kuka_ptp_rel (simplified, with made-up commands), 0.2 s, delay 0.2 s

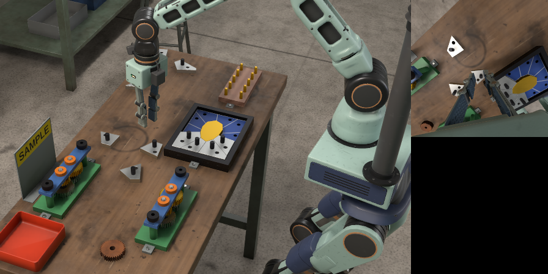R joints -20 35 7 86 -6 58 40, 538 222 104, 2 -1 -100, -21 -98 1, 25. Torso joints 346. Base. Camera -248 1374 1126, 37 -70 -62, -87 -49 3

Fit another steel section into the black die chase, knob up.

PTP_REL {A1 -0.05, A2 7.80, A3 2.30, A4 -13.91, A5 -2.22, A6 6.77, A7 -12.00}
